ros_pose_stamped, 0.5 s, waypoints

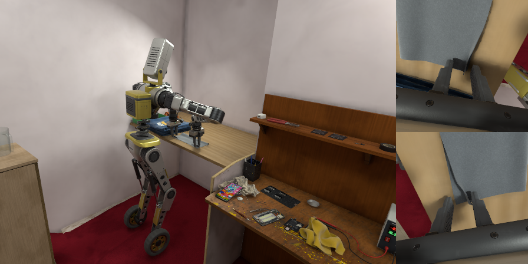R 293 -209 853, 12 3 -99, 99 9 13, 30. L 276 57 852, 13 0 -99, -99 -10 -12, 30. Base. Camera -772 -1416 1492, 63 71 -32, 76 -65 6
right_pose: {position: {x: 0.2926, y: -0.2088, z: 0.8528}, orientation: {x: 0.671, y: 0.739, z: 0.052, w: 0.037}}
right_gripper: {position: 0.0304}
left_pose: {position: {x: 0.2756, y: 0.0573, z: 0.8516}, orientation: {x: -0.739, y: 0.671, z: -0.047, w: 0.041}}
left_gripper: {position: 0.0303}
base: {forward: 0.0000, left: 0.0000, turn_left: 0.000}

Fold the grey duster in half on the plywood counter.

right_pose: {position: {x: 0.2862, y: -0.2120, z: 0.8729}, orientation: {x: 0.672, y: 0.740, z: 0.008, w: 0.009}}
left_pose: {position: {x: 0.2634, y: 0.0552, z: 0.8723}, orientation: {x: -0.741, y: 0.672, z: -0.014, w: 0.017}}
